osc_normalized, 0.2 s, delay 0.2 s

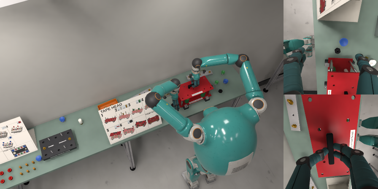R 454 -31 1020, -5 0 -100, -100 0 5, 9, tips 0 -13 144, 12 12 146, -12 13 146. L 377 188 1012, 2 1 -100, 100 1 2, 126, tips 0 74 146, 12 -74 147, -12 -74 146. Base. Camera -490 720 2639, 52 -18 -83, -38 -93 -4

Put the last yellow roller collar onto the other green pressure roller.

[0.002, 0.000, -0.042, 0.000, 0.000, 0.000, 1.00, 0.000, 0.000, 0.000, 0.000, 0.000, 0.000, 0.000, 0.000, 0.000, 0.001, 0.000, -0.006, 0.000, 0.000, 0.000, -0.58, 0.000, -0.022, -0.003, 0.000, 0.037, -0.003, 0.000, 0.041, -0.004, 0.000, 0.000, 0.000]
